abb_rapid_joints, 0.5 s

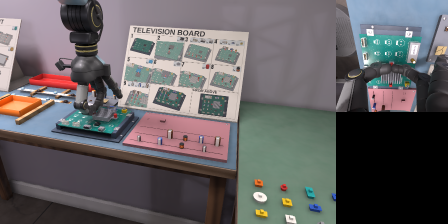R joints 12 40 3 116 -5 24 1, 637 -93 35, 1 0 -100, 99 -10 1, 0, tips 0 -12 156, 30 118 162, 0 8 158, -30 121 161. Torso joints 527. Camera -27 -426 379, 89 14 -43, 16 -99 2
MoveAbsJ [11.9,40.0,3.4,115.5,-5.5,24.3,1.4], vmax, fine, tool0;
g_MoveTo 0.0;
Set_thumb [0.0,-12.4,155.6];
Set_index [30.3,118.4,162.5];
Set_middle [0.0,7.6,157.8];
Set_ring [-30.3,120.5,160.7];
Set_torso [527.1];

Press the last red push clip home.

MoveAbsJ [12.0,38.7,3.5,115.9,-5.3,25.3,1.3], vmax, fine, tool0;
Set_thumb [0.0,4.7,146.6];
Set_index [30.3,116.0,164.8];
Set_middle [0.0,-17.2,141.3];
Set_ring [-30.3,112.2,166.6];
